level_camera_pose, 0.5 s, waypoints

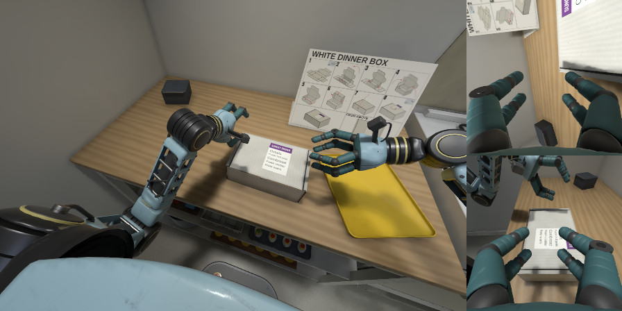R 219 346 279, -85 42 32, 35 0 94, 40, tips 18 -28 131, 19 28 131, -19 28 131, -19 -28 131. L 11 363 405, 45 56 70, -30 83 -47, 57, tips 19 36 131, 19 -37 131, -19 -36 131, -19 36 131. Base. Head 19 52. Camera 1372, 0 79 61, 100 0 0
R555586320415542532535500594040t500500500i500500500m500500500r500500500 L503591351545556570470583453057t500500500i500500500m500500500r500500500 B500500500 E500500

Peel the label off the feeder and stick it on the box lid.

done
